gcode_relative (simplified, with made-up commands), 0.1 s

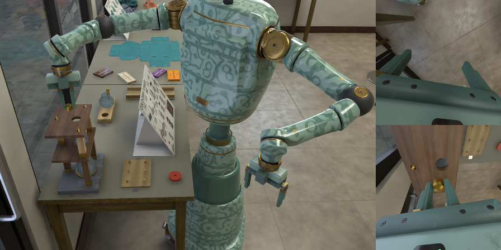R 571 -282 361, 10 18 -98, -83 56 1, 25. L 331 420 225, 0 0 -100, 0 100 0, 110. Base. Camera 1099 753 1051, -62 -53 -58, -67 74 3

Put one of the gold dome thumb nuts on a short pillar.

T1 G91 G1 X9.5 Y-8.8 Z-3.6 A0.1 B0.0 C6.8 S1.0
